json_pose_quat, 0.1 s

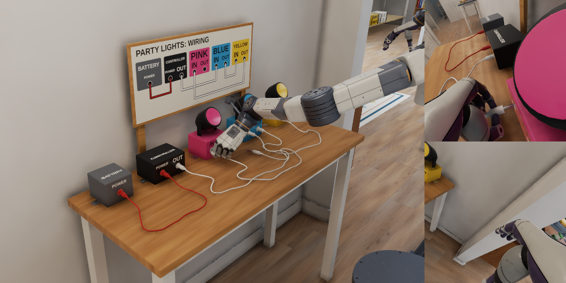R 376 -442 1110, 0 0 -100, 100 0 0, 96, tips 15 -12 123, 21 106 124, 4 106 125, -13 107 122, -28 104 102. L 643 483 825, 36 -1 -93, 5 -100 3, 2, tips 17 -34 106, 19 -57 107, 7 -45 63, -11 -43 56, -22 -42 51. Base. Camera -233 1503 1519, 60 -67 -43, -74 -67 1
{"right": {"position": [0.376, -0.442, 1.110], "rotation": [0.000, -0.707, -0.707, 0.000], "gripper": 0.096, "thumb": [0.015, -0.012, 0.123], "index": [0.021, 0.106, 0.124], "middle": [0.004, 0.106, 0.125], "ring": [-0.013, 0.107, 0.122], "little": [-0.028, 0.104, 0.102]}, "left": {"position": [0.643, 0.483, 0.825], "rotation": [0.010, 0.982, 0.028, 0.184], "gripper": 0.002, "thumb": [0.017, -0.034, 0.106], "index": [0.019, -0.057, 0.107], "middle": [0.007, -0.045, 0.063], "ring": [-0.011, -0.043, 0.056], "little": [-0.022, -0.042, 0.051]}, "base": [0.000, 0.000, 0.000]}

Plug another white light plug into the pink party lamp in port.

{"left": {"position": [0.653, 0.481, 0.826], "rotation": [0.009, 0.982, 0.037, 0.184], "gripper": 0.000, "thumb": [0.020, -0.052, 0.096], "index": [0.023, -0.040, 0.097]}}
